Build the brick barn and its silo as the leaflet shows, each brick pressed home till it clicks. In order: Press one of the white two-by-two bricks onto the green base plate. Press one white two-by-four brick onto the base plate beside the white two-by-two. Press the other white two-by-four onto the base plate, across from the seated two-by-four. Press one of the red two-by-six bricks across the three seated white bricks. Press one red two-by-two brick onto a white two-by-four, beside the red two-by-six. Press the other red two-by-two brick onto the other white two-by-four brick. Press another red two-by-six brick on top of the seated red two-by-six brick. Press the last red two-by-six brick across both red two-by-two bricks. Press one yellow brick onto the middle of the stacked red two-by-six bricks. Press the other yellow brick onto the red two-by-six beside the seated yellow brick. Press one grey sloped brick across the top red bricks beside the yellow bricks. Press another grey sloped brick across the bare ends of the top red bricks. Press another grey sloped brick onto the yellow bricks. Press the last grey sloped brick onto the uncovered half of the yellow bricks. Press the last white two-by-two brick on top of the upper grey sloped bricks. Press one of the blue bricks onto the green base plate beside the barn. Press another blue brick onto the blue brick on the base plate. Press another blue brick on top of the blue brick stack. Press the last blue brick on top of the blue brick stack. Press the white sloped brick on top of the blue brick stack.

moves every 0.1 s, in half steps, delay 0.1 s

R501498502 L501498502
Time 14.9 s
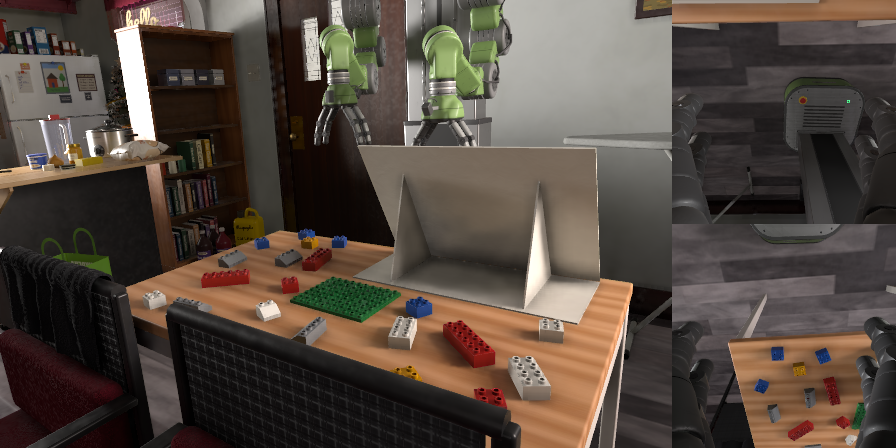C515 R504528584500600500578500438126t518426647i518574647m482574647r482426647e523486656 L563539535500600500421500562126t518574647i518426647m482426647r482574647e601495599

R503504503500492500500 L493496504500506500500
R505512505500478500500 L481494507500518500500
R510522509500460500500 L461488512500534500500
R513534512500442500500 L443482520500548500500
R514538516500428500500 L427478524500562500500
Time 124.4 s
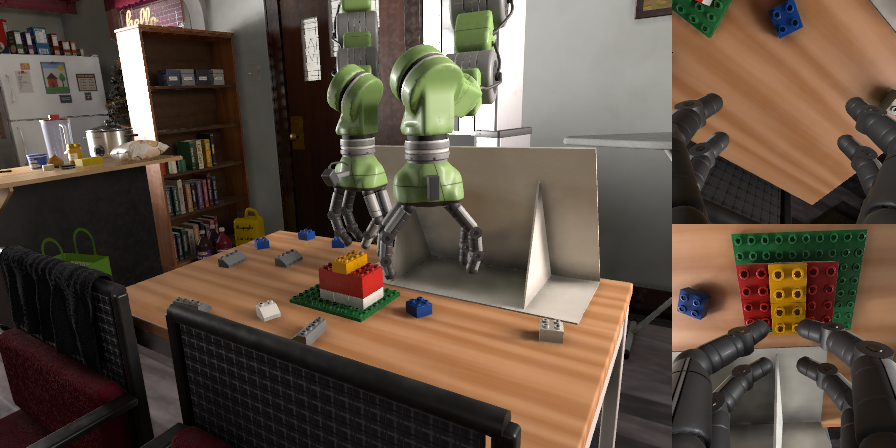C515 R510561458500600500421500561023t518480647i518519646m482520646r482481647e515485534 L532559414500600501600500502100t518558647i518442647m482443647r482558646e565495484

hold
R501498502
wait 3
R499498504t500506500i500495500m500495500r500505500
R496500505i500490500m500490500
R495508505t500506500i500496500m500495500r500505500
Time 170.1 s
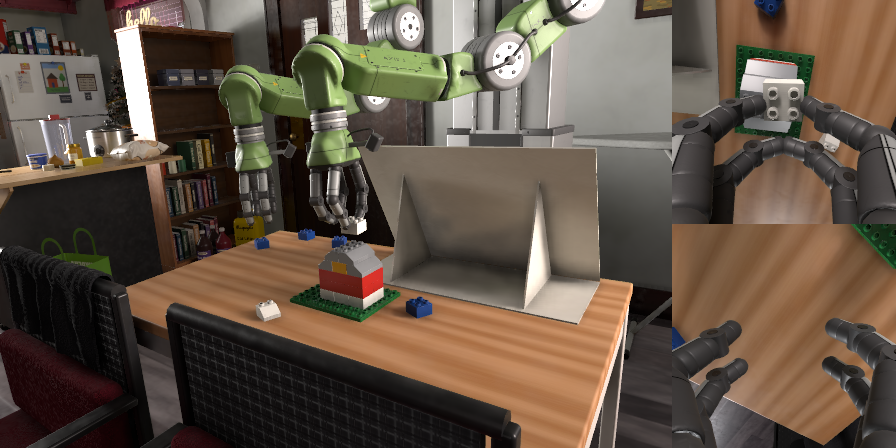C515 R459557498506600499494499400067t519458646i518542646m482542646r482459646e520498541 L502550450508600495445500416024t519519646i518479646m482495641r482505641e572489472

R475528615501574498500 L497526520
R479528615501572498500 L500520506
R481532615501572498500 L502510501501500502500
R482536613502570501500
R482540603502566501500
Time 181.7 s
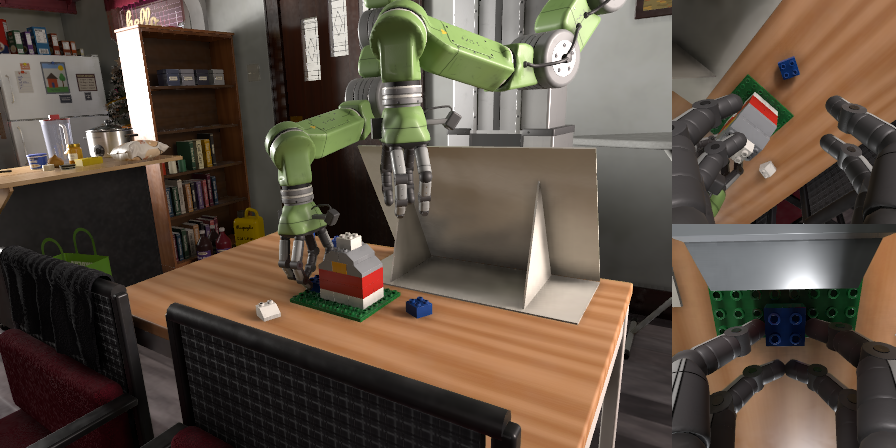C515 R485583468507600495439501421030t519478646i518524646m482508642r482493642e523502533 L528541438501600500509500400067t519541647i518458646m482459646r482541647e594489475

R499454504t500488500i500512500m500519503r500480503 L488496520499494502500
R480428511500506500500t500484500i500516500m500525504r500474504 L480494534500490500500
R456410523500512500500t500484500i500515500m500525503r500474503 L471490546500486500500
R433410542502518501500t499491500i500508500m500517502 L461488558500480500500
R419422561502524501500i500502500r500491500 L455486566502478501500
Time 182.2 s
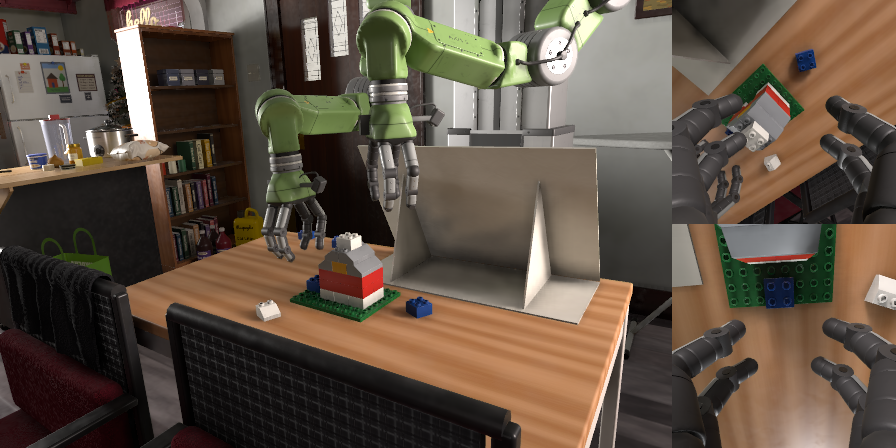C515 R476564473506600494433500426067t519459646i518542647m482537646r482463647e522500536 L521540448500600500521500402067t519541647i518458646m482459646r482541647e592488475

R424438587501526502500m500504500r500496500 L451486572502476501500
R439454610503526503500 L450488576500476500500
R454464624506526502500 L450490578500474500500
R463472629506524502500m500501500r500499500 L450494576502474501500
R470478631504522501500 L450498576501474502500
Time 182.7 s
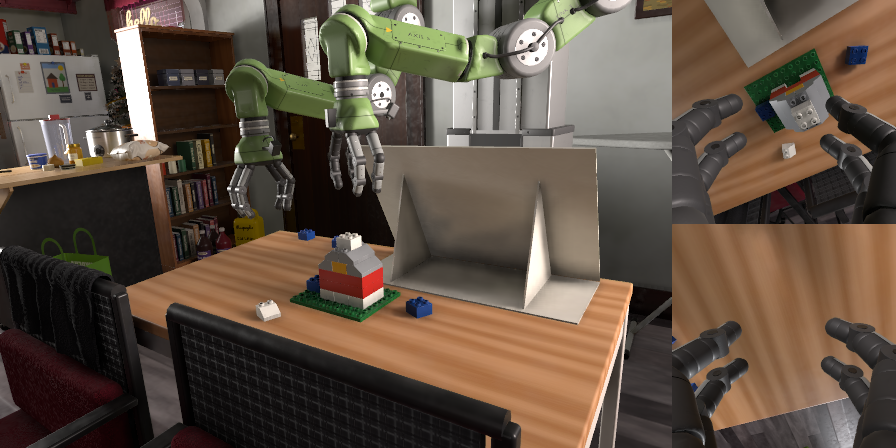C515 R460551502503600495417500444068t518458646i518542647m482541646r482459647e523499544 L506537468501600500543499410067t519541647i518458646m482459646r482541647e582483477

R475482630504522501500e519492528 L452504576501474502500
R479484631506522502500e518492524 L454512577501474502500e456500517
R481486632506522502500e514494518 L459520576501472502500
R485486633506522502500e508496515 L471532577502472501500
R491484632506522502500e505492514 L481540576500472500500
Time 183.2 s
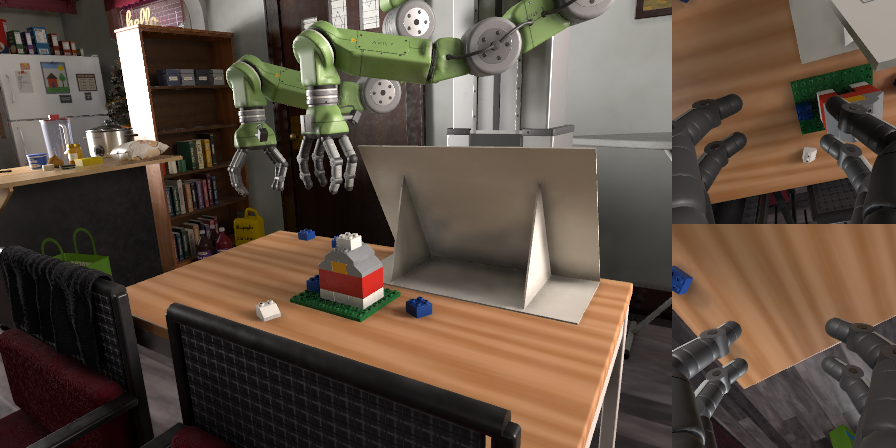C515 R453547536501600496408500461068t518458646i518542647m482542647r482458647e527498551 L494542489501600500565500424067t519541647i518458646m482459646r482541647e571482482

R501484633506522502500 L494548575499470502500
R514484630504524501500 L505550574501468502500
R542484621504526501500 L513550574501468502500
R570486608506528500500 L515548575501468502500
R582488595504528499500 L517548573501470502500
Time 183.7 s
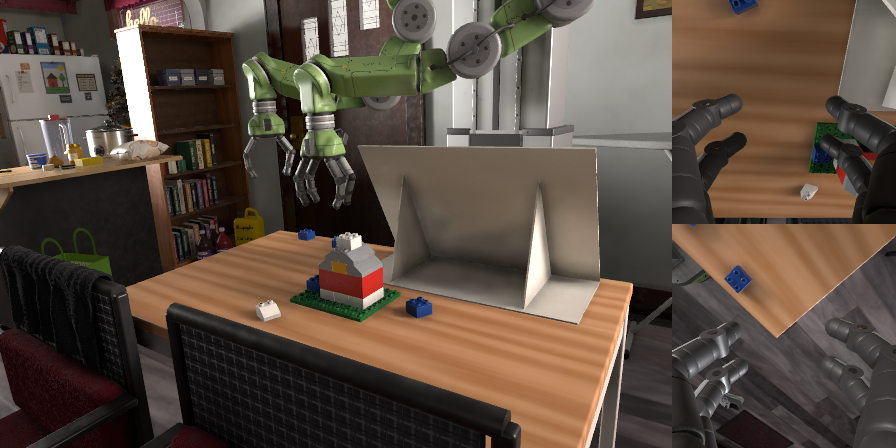C515 R458543567500600498402499481068t518458646i518542647m482542647r482458647e531497553 L494554508501600499582499443067t519541647i518458646m482459646r482541647e568483488

R579492582504524499500 L515546573501470502500
R562496561502518499500 L517550573502470501500
R543498541502512499500 L516552569502470501500
R523500523502506499500 L513552558502476501500
L511548544502482501500
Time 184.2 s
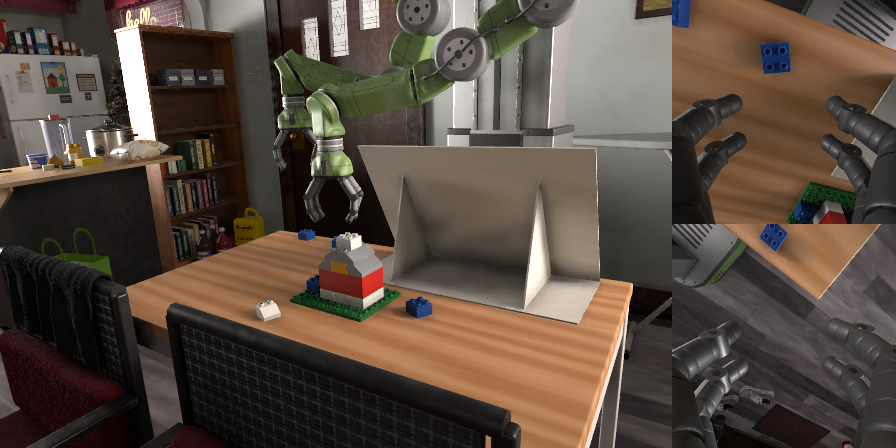C515 R473542584499600499400499498068t518458646i518542647m482542647r482458647e540496549 L498568527500600500595500469067t519541647i518458646m482459646r482541647e565484496

L507540527502488501500
L505528512
L503514503499498502500
L502504499e502510501
Re498494501 L502500499e502512499
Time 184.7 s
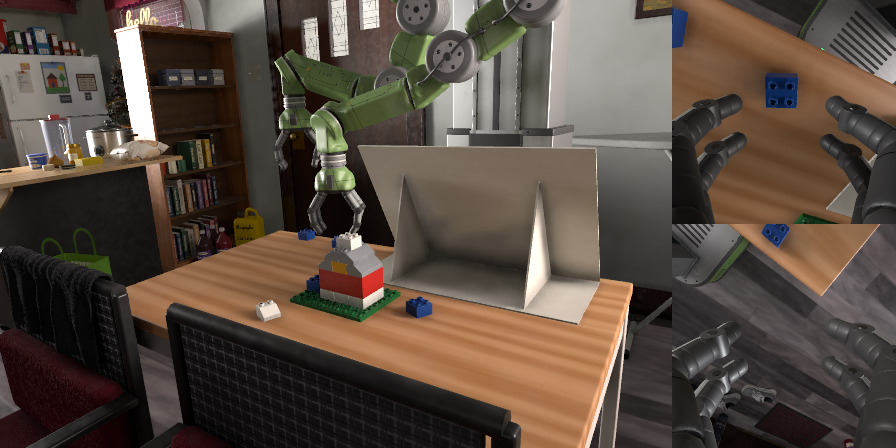C515 R474542584500600500400500498068t518458646i518542647m482542647r482458647e540496549 L498576532500600500597500476067t519541647i518458646m482459646r482541647e562485500

Re500494500 Le501502498
hold
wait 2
R502498499
L502498499
hold
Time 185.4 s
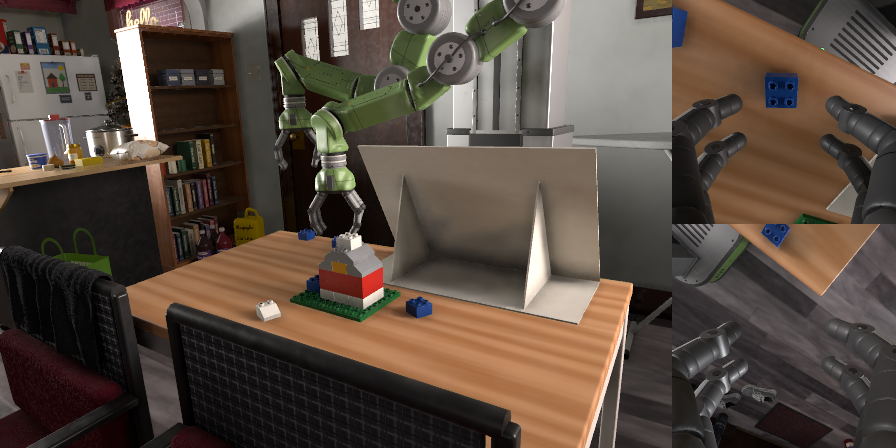C515 R474542584500600500400500498068t518458646i518542647m482542647r482458647e540495549 L498576532500600500597500476067t519541647i518458646m482459646r482541647e563485500

hold
hold
L500506500t500494500i500506500m500506500r500494500
L498514499t500489500i500511500m500511500r500489500
L498524499t500488500i500512500m500512500r500488500
L499530502t500488500i500512500m500512500r500488500
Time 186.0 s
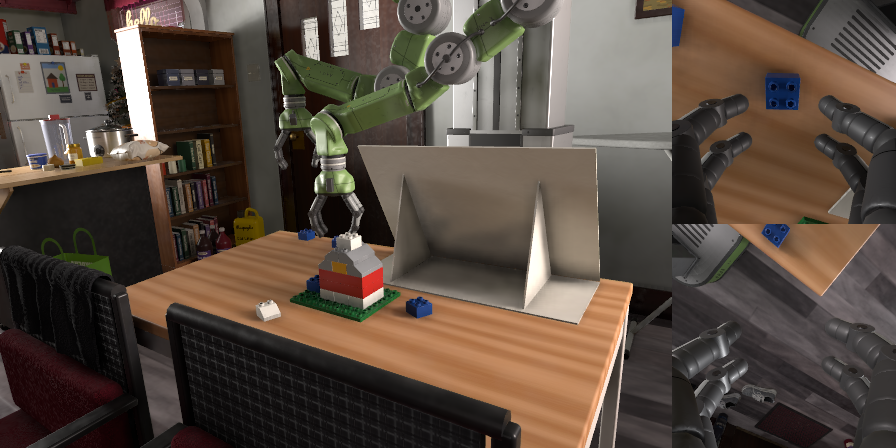C515 R474542584500600500400500498068t518458646i518542647m482542647r482458647e540495549 L498578532500600500597500476052t519533647i518465647m482466647r482534647e562485500

L502526501t500487500i500512500m500512500r500488500
L502520501t500487500i500512500m500512500r500488500
L502512499t500494500i500511500m500511500r500489500
L502506499t500500499i500499500m500505500r500495500
Lt500491497i500509497m500507497r500493497
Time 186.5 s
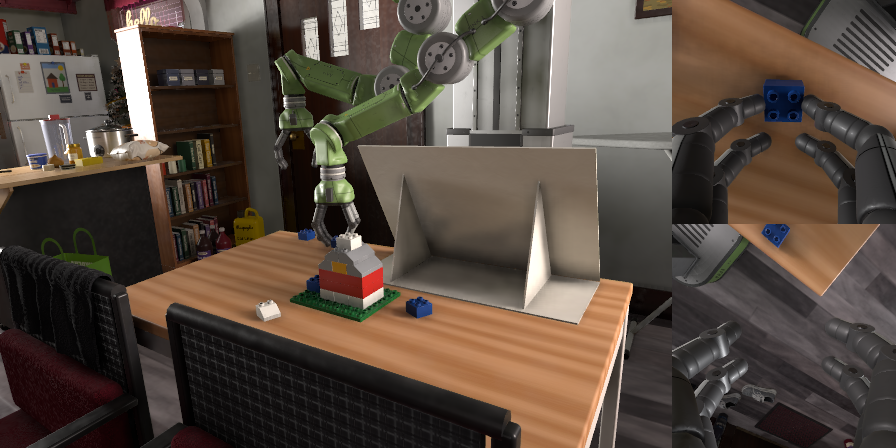C515 R474542584500600500400500498068t518458646i518542647m482542647r482458647e540495549 L497583532500600500597500476028t519521648i518477647m482483647r482517647e558484502

Lt500478491i500527488m500523489r500477489
Lt500468484i500543476m500536477r500464477
Lt499465481i500547471m500533477r500467477
L502498499m500528480r500471480
L502482499500500500500t500467482i500547472m500528481r500472481
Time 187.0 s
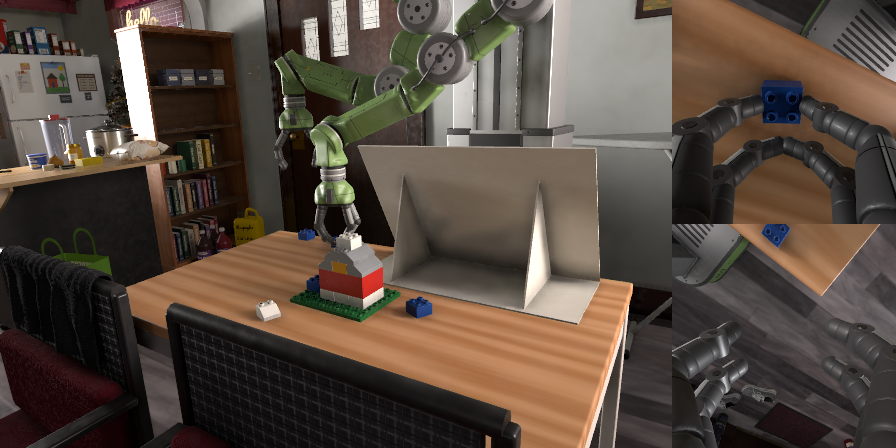C515 R474542584500600500400500498068t518458646i518542647m482542647r482458647e540495549 L498584532500600500597500476024t518518646i518477646m482495641r482505641e558485502

L500462494500504500500
L493450479500522500500
L487450463500540500500
L483460450500552500500
L478470442500560500500
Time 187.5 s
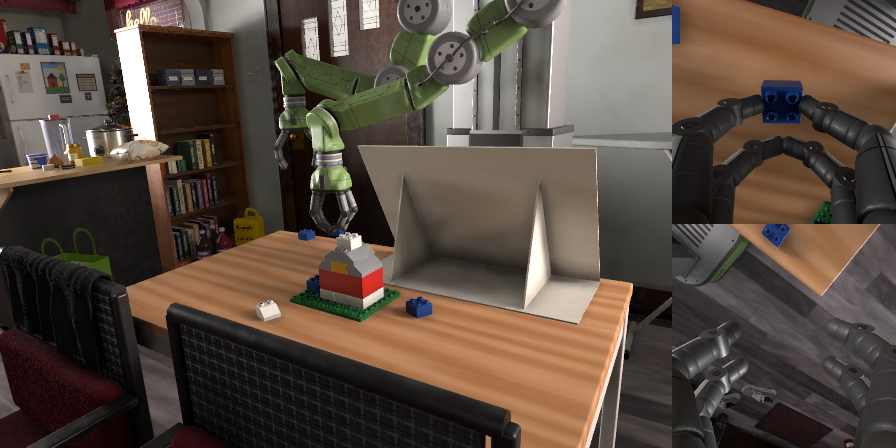C515 R474542584500600500400500498068t518458646i518542647m482542647r482458647e540495549 L495573527500600500590500456024t519518646i518477646m482495641r482505641e562485498

L477478440500562500500
L477480440500562500500
L480482438498562499500
L481484435498560499500
L482486431500560500500
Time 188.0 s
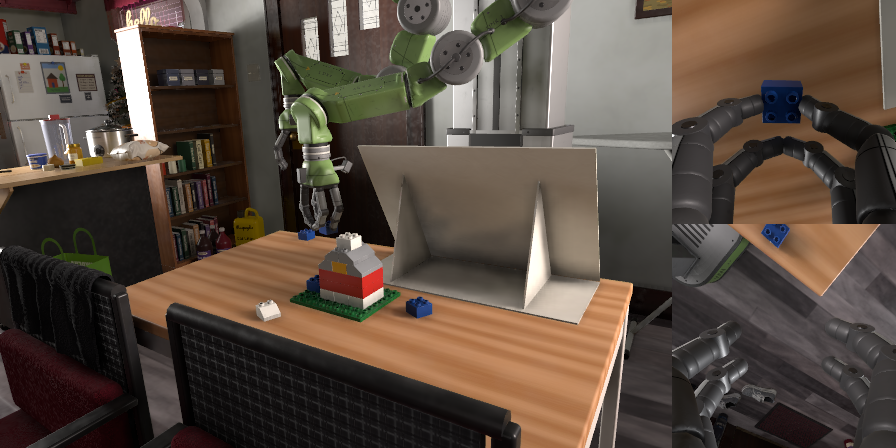C515 R473542584500600500400500498068t518458646i518542647m482542647r482458647e540495549 L489568510500600500552500414024t519518646i518477646m482495641r482505641e561485491

L483486427500560500500
L485488427499560502500
L489492426498560501500
L495498426498560499500
L497498427500558500500
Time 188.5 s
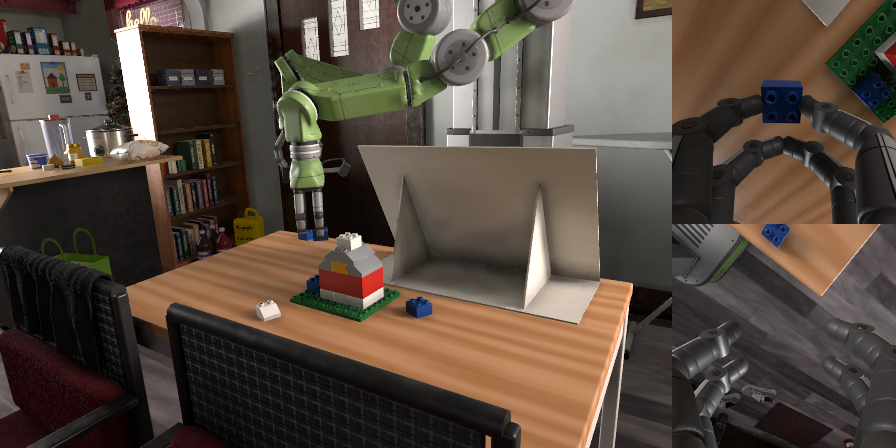C515 R474542584500600500400500498068t518458646i518542647m482542647r482458647e540495549 L485565490500600500498500400024t519518646i518477646m482495641r482505641e560486484

L500502425499560502500
L501506428499560502500
L502514432498554499500
L502522440498548501500
L502534461499532502500
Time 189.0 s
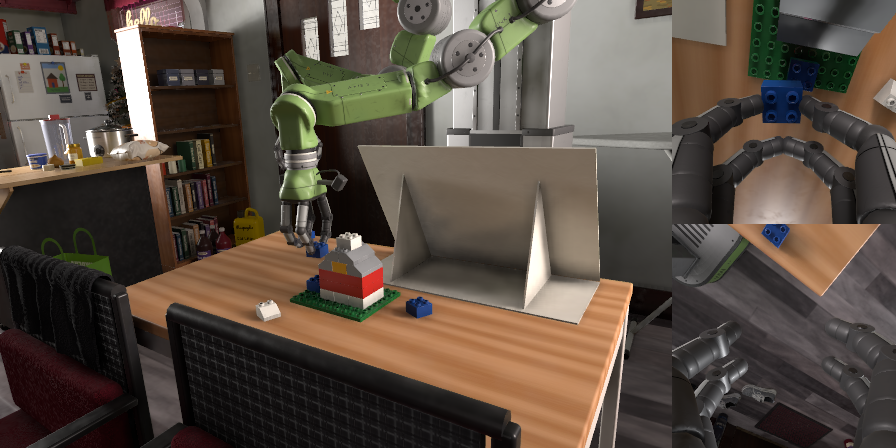C515 R474542584500600500400500498068t518458646i518542647m482542647r482458647e540495549 L485568471501600500448501415024t519518646i518477646m482495641r482505641e559487477

L503534482500516500500
L502520494
L502506499498502501500
hold
hold
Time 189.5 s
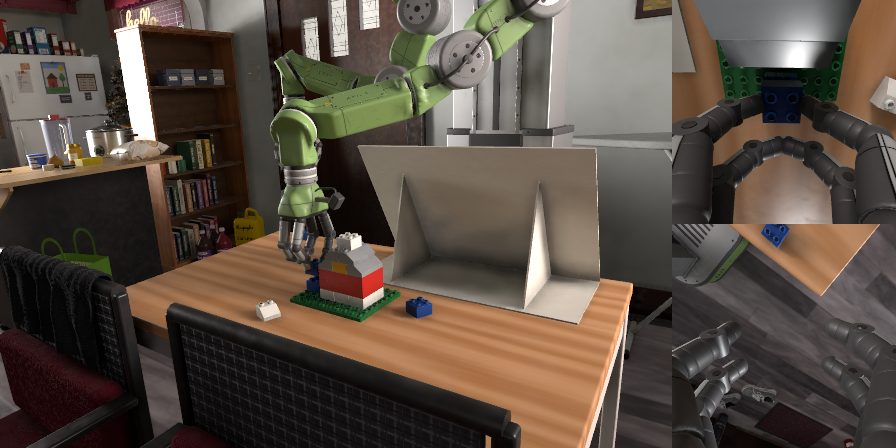C515 R473542584500600500400500498068t518458646i518542647m482542647r482458647e540495549 L485574467500600500438500422024t519518646i518477646m482495641r482505641e558488475

L502506501
L502512501e496506499
L502512501500498500500
L502508501
L504512501502500501500
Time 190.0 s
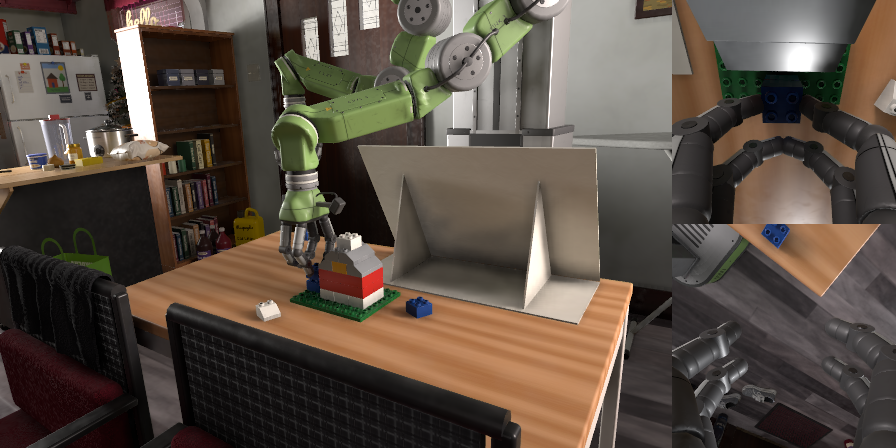C515 R473542584500600500400500498068t518458646i518542647m482542647r482458647e540496549 L484576467500600500438500421024t519518646i518477646m482495641r482505641e557488475

L506518502
L508522500
L512526501
hold
L510520501502500499500
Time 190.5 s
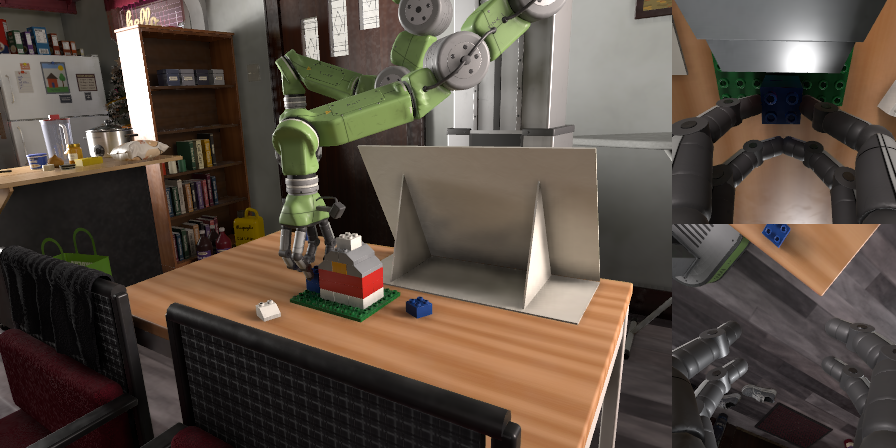C515 R474542585500600500400500498068t518458646i518542647m482542647r482458647e540496549 L484578467500600500438500421024t519518646i518477646m482495641r482505641e556488474

hold
hold
R485500488500492500500 L508512500t499474488i500537483m500522487r500478487
R466502472500480500500 L504504499500500500500t500491497i500514496m500508496r500492496
R444504454500466500500 L502502499t500501500i500500501m500499500r500501500
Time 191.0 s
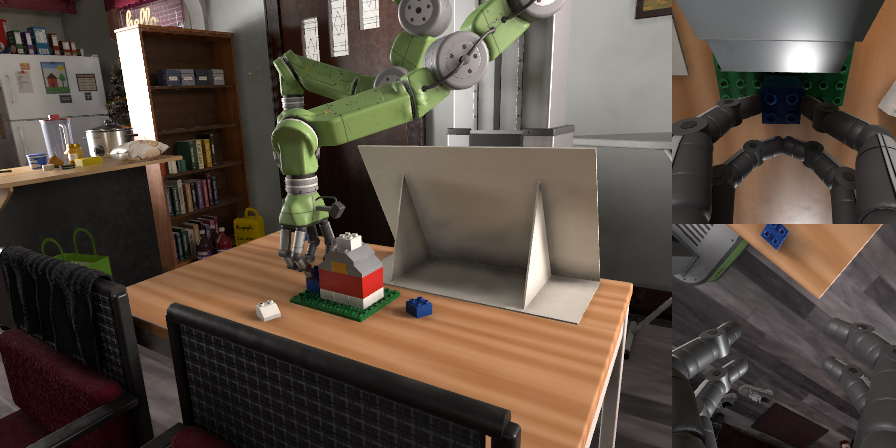C515 R472542583500600500400500494068t518458646i518542647m482542647r482458647e540496550 L484578467500600500438500421025t519518646i518477646m482495641r482505641e556488474

R426506438500454500500 L502500499i500499500
R412508428500444500500 L502498499t500502500m500499500r500501500
R412510420498438501500 L502494499t500502500i500499500m500499500r500501500
R435508405498434501500 L504478499t500506500i500496500m500492501r500508501
R468506390499432502500 L505456497t500508500i500492500m500485503r500516503
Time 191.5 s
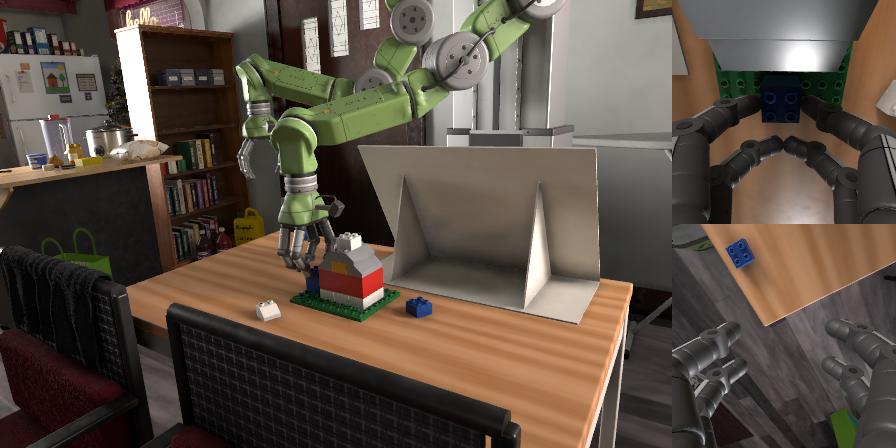C515 R450545564501600500415501448068t518458646i518542647m482542647r482458647e527496553 L484577467501600500438500421032t519521646i518474647m482492642r482508642e556488474

R501500382499430502500 L510426486500494500500t500506500i500494500m500484504r500516504
R525496378498432501500 L516406471500486500500i500499500m500488503r500513503
R539494380498434501500e524492490 L527400445500476500500i500503500m500492502e512496493
R543494381498436501500 L538406423500466500500i500504500r500504501
R547494382496436499500 L546420407500460500500
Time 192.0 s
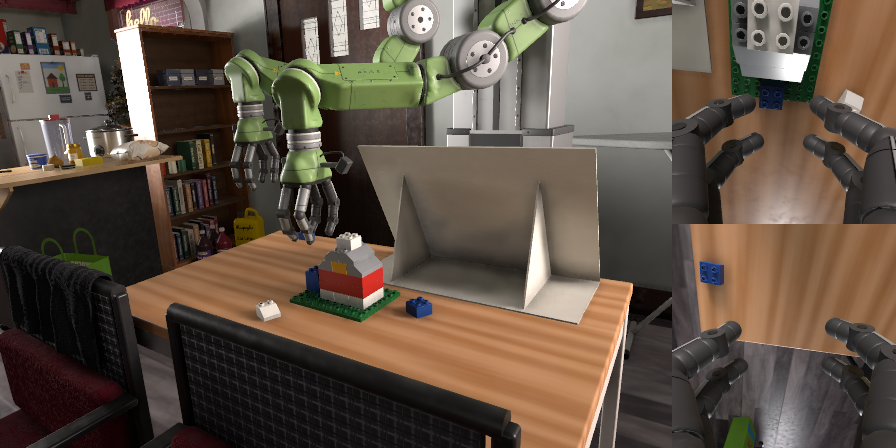C515 R455545529500600501467501406068t518458646i518542647m482542647r482458647e528495550 L490552456499600500452499412042t519528646i518470647m482473646r482527646e566488472

R549492383496438499500 L555438399501458498500
R552492384498438499500 L564456393501458498500r500501500
R556494385498438499500 L575474392501462498500
R560496388498436499500 L584492397501466498500
R564496389498434499500 L587506401498470499500
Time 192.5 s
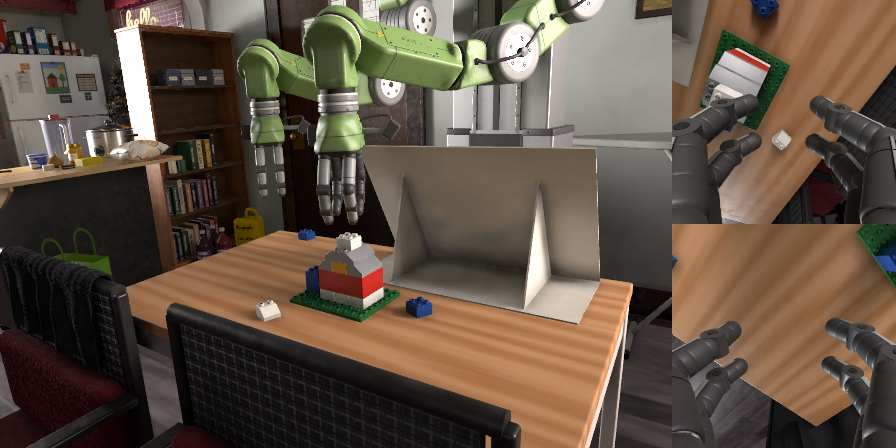C515 R467544501500600501519501402068t518458646i518542647m482542647r482458647e528494547 L505542431499600501483501401041t519528646i518472647m482472646r482528646e573486466

R569498392496434499500 L594514407499472498500
R572500395496434499500 L600516413499476498500
R577502401498432499500 L610518431498480499500
R580504404498430499500 L618518449498482499500
R585506407499430498500 L623526467498486499500
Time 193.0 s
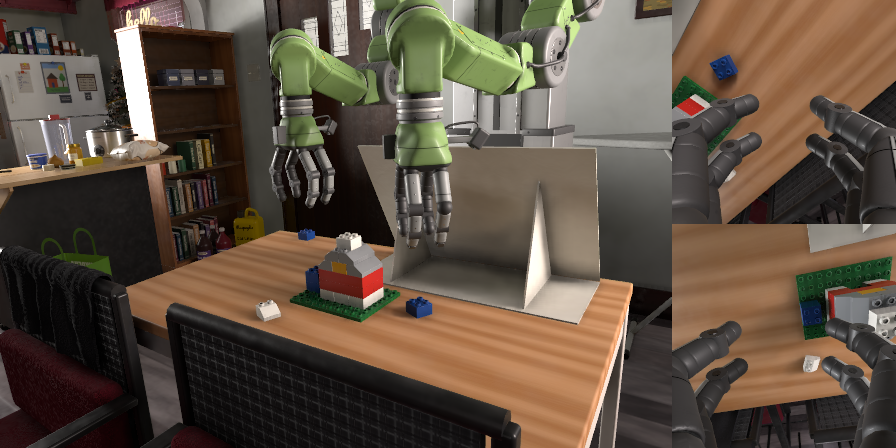C515 R486544473499600501573501432068t518458646i518542647m482542647r482458647e527493538 L532546409499600501507501400041t519528646i518472647m482472646r482528646e585489463

R590508413499430498500 L622536477499490498500
R593510418498430499500 L612544483501492498500
R596516421498430499500 L597546487500494500500
R597524425499432498500 L573538491498494499500
R595534426499432498500 L549526495
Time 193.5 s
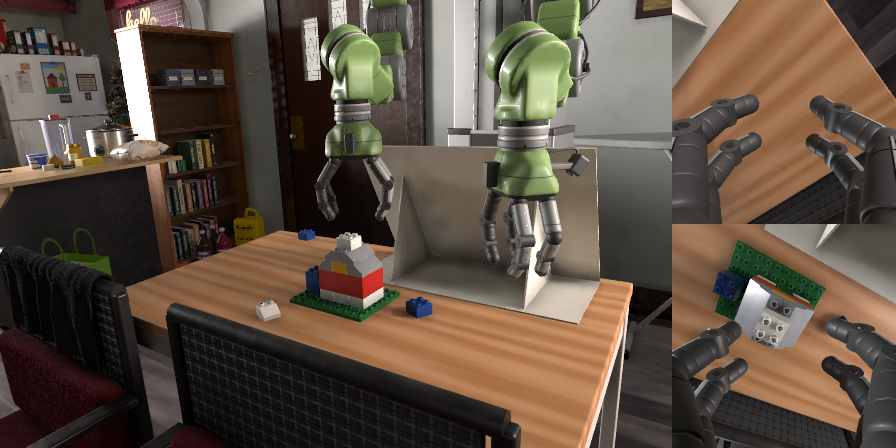C515 R511548450499600501599501490068t518458646i518542647m482542647r482458647e529491526 L562557403499600501515501401041t519528646i518472647m482472646r482528646e598494470

R589552431497434497500 L523512498499498498500
R581568437497442497500 L508504502
R565586453496454499500
R544592468496468499500
R525580486499484498500
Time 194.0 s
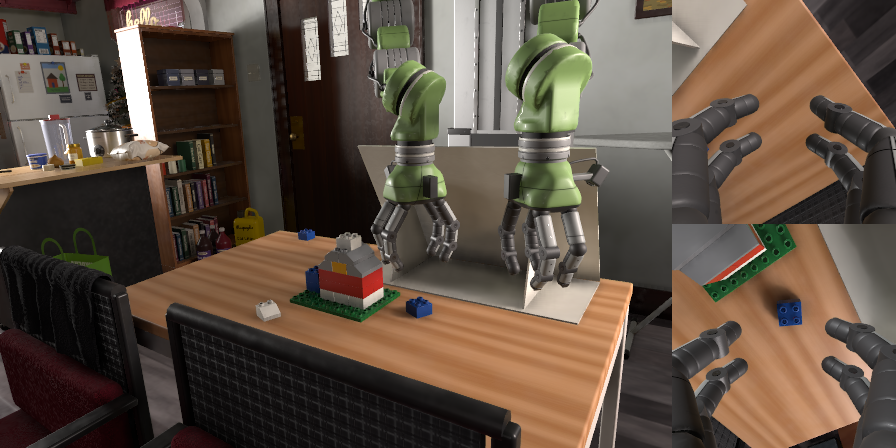C515 R532566434499600501591500541068t518458646i518542647m482542647r482458647e534489510 L567560402500600500517500401041t519528646i518472647m482472646r482528646e599495472

R509556496498494499500
R502530501496498499500
R499510502
hold
hold
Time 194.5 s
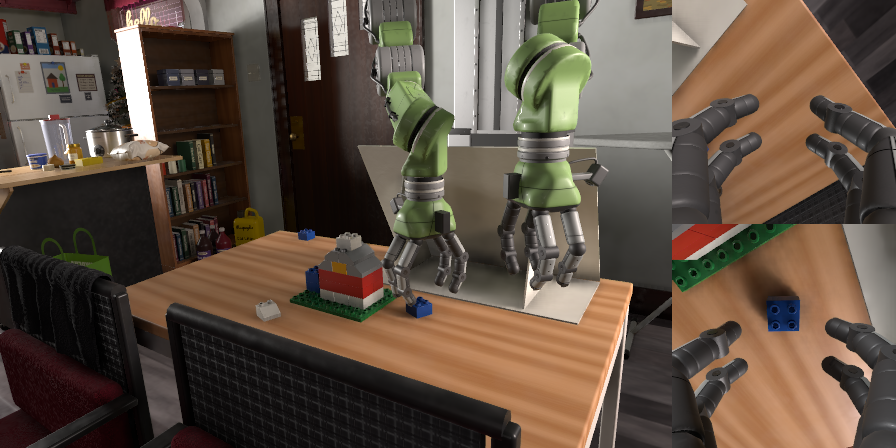C515 R534576432500600500589500545068t518458646i518542647m482542647r482458647e535488505 L567560402500600500517500401041t519528646i518472647m482472646r482528646e599495472

hold
hold
L499498504
hold
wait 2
R501506502t500506500i500494500m500494500r500506500
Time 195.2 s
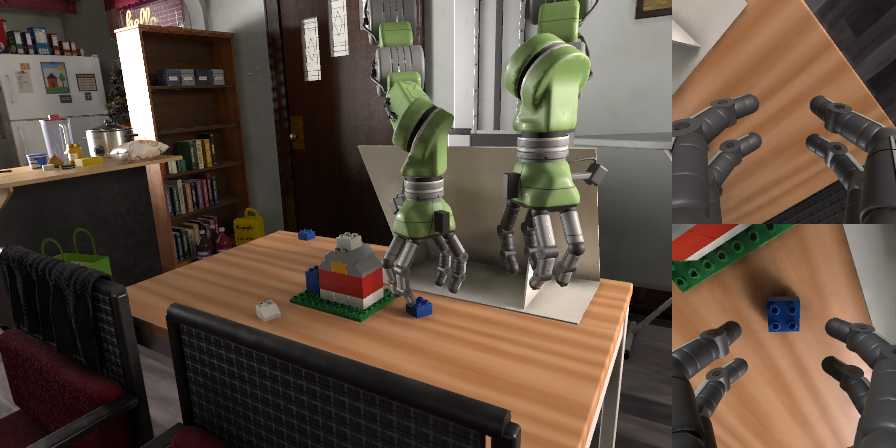C515 R534576432500600500589500545068t518458646i518542647m482542647r482458647e535489505 L566560403500600500517500401041t519528646i518472647m482472646r482528646e599495472

R501514502t500511500i500489500m500489500r500511500
R499524502t500512500i500488500m500488500r500512500
R499530504500502500500t500512500i500488500m500488500r500512500
R499526502t500512500i500488500m500488500r500512500
R501518502t500512500i500487500m500488500r500512500
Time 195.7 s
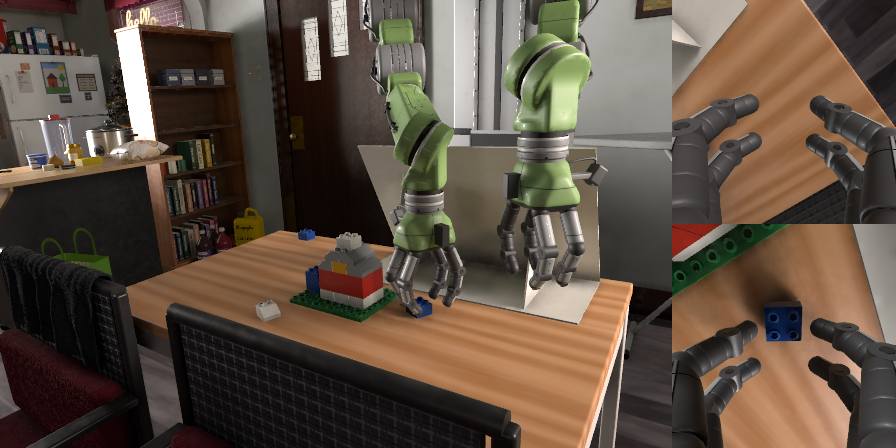C515 R534583432500600500590500544034t518475646i518526647m482526647r482474647e535487502 L566560403500600500517500401041t519528646i518472647m482472646r482528646e599495472

R501510502t500505500i500495500m500495500r500505500
Rt500508497i500486495m500487496r500513496
R501504504t500520491i500468485m500472486r500528486
Rt500531483i500456473m500461475r500539475
Rt500531483m500472481r500528481
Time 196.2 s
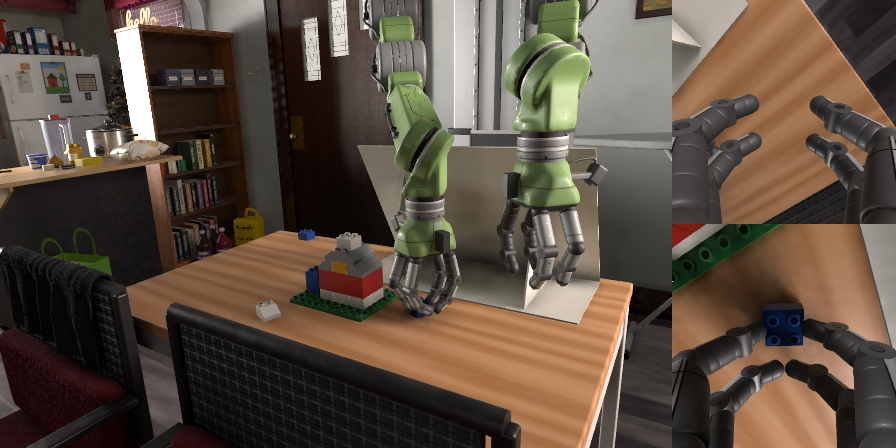C515 R534584432500600500590500544025t518480646i518521646m482506640r482495640e535487501 L566559403500600500517500401041t519528646i518472647m482472646r482528646e599495472

Rt500533483i500454473m500473483r500527483
R501498504i500454472
R498480506
R496458505500506500500
R491436512500528500500
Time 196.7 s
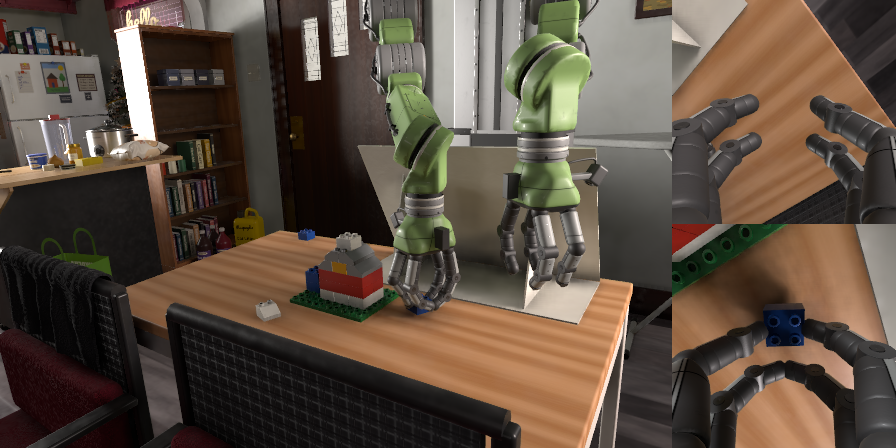C515 R534581432500600500590500544024t518481645i518521646m482505641r482495641e535488502 L566560402500600500517500401041t519528646i518472647m482472646r482528646e599495472

R480424519500552500500
R472424526500570500500
R467430528500580500500
R462436531502584501500
R457438536502584501500
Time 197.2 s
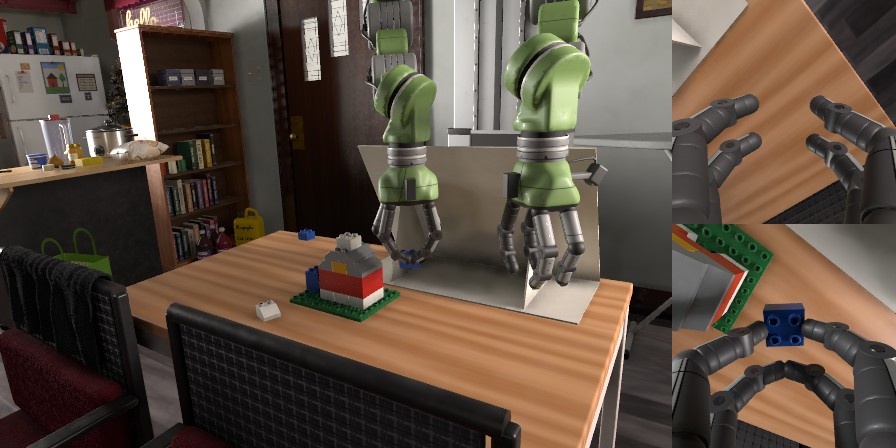C515 R528562438500600499599500489024t518481645i518521646m482505641r482495641e533491514 L566559403500600500517500401041t519528646i518472647m482472646r482528646e599495472

R447436542502584501500
R435436549502584501500
R425438554500584500500
R422446558500584500500
R425466556502586501500
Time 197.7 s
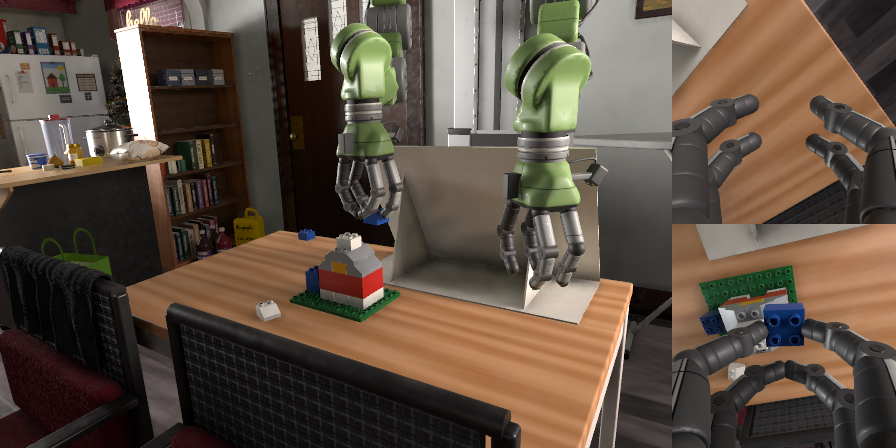C515 R511545449500600499563499422024t518481645i518521646m482505641r482495641e529493523 L566560403500600500517500401041t519528646i518472647m482472646r482528646e599495472

R428488553502588501500
R433510548502590501500
R442528544502590501500
R450544540502588501500
R453558537502584501500
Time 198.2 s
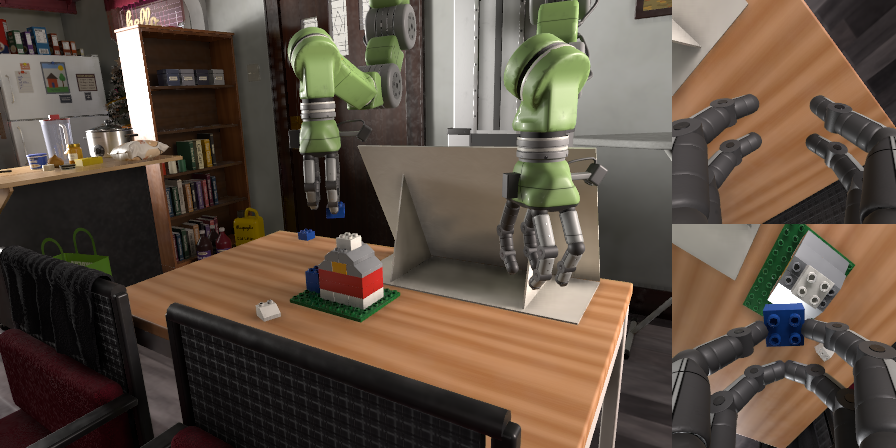C515 R492548463500600500477500403024t518481645i518521646m482505641r482495641e525496531 L566559403500600500517500401041t519528646i518472647m482472646r482528646e599495472

R460576533499572502500
R470586525499554502500
R484576514499532502500
R494554507499514502500
R501528504
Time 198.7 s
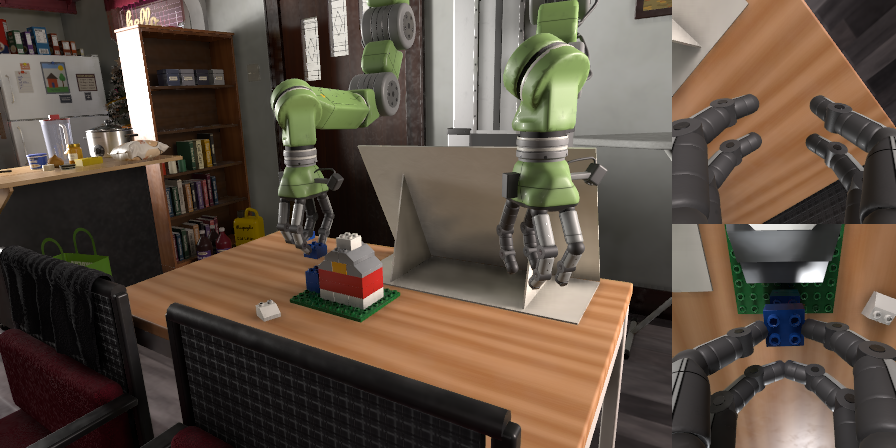C515 R485567468500600501439501421024t518481645i518521646m482505641r482495641e524499533 L566559403500600500517500401041t519528646i518472647m482472646r482528646e599495472

hold
hold
hold
R500506500498500499500
R501512498
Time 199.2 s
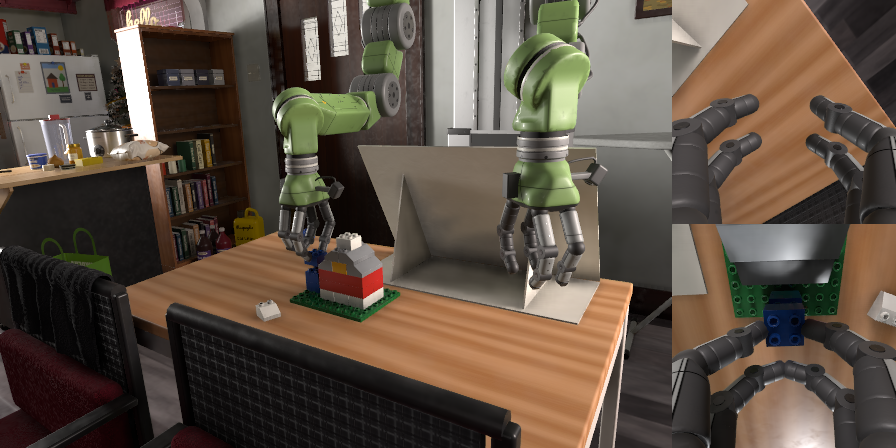C515 R485569468500600500439500421024t518481645i518521646m482505641r482495641e525500534 L566559403500600500517500401041t519528646i518472647m482472646r482528646e599495472

R500510500
R502508501
R503512503
R503516505502500501500
R502520507
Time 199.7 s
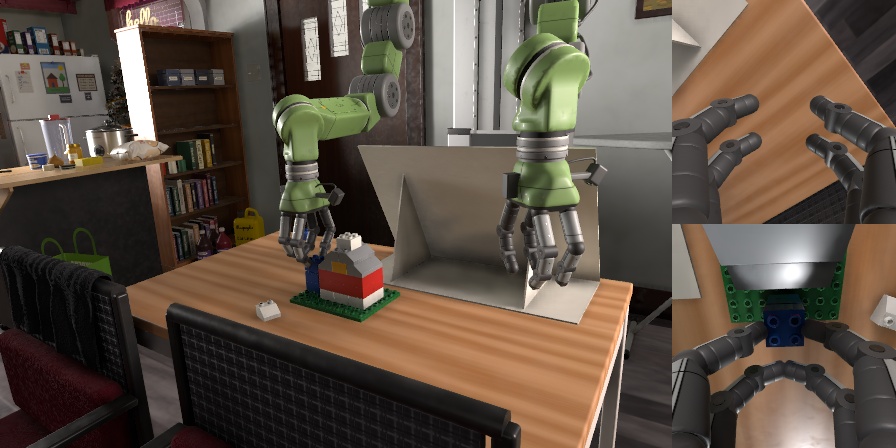C515 R485572468500600500438500421024t518481645i518521646m482505641r482495641e524500533 L566559403500600500517500401041t519528646i518472647m482472646r482528646e599495472

R504524507504500501500
hold
R504518507
hold
hold
R503510505502500501500t500517493i500474490m500485492r500515492 L500480500500502500500t500506500i500494500m500493500r500506500
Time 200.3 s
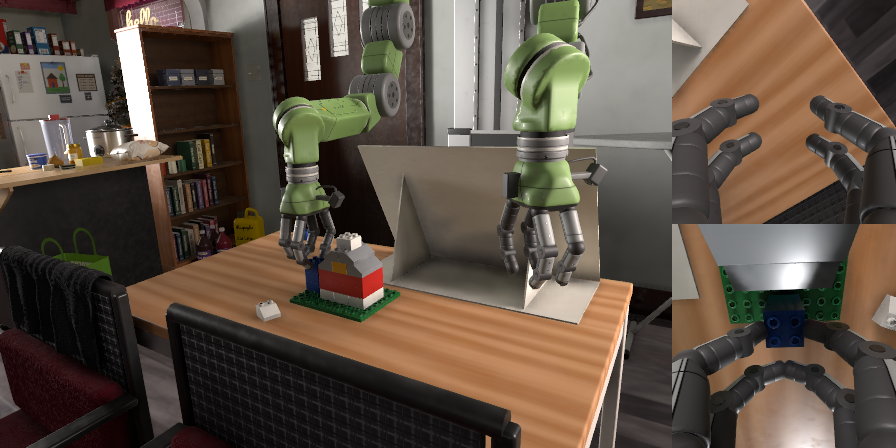C515 R485573468500600500438500421024t518481645i518521646m482505641r482495641e524500533 L567559403500600500517500401041t519528646i518472647m482472646r482528646e599495472

R501504502500500500500t500499500i500499500m500499500r500501500 L500460500500504500500t500512500i500489500m500488500r500512500
R501502502i500501500m500501500r500499500 L499452502500504500500t500512500i500488500m500487500r500512500
R501500502t500499500i500501500m500501500r500499500 L499456502500504500500
R501498502t500499500i500501500m500501499r500499499 L499472502r500504500
R501494502t500498500i500502500m500502500r500498500 Li500498500
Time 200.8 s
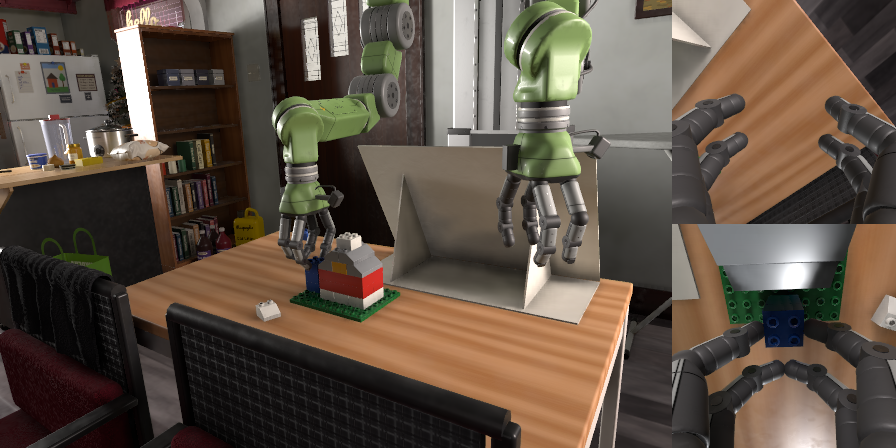C515 R485573467500600500438500421029t518478646i518523646m482507642r482493642e524500533 L566550403500600500513500401065t519541646i518460647m482459646r482540646e599493472

R501480502t500493500i500507500m500513502r500486502 L502498501
R499464502500498500500i500507500m500516504r500483504
R493452504500488500500t501497501i500504501m500515504r500485504
R484446506500478500500i500500501m500510503r500491503
R482456505500478500500i500498500r500495501
